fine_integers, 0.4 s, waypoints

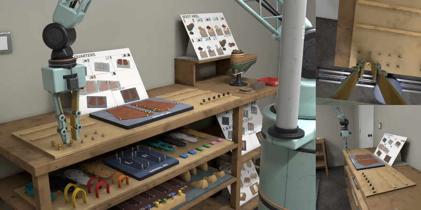R 647 441 56, 0 -1 -100, -1 -100 1, 25. Camera -433 1061 477, 69 -67 -26, -70 -71 -2
64687,44079,5598,31285,-89,-18,2472

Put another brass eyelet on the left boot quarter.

64773,43969,4953,31418,-86,4,2472
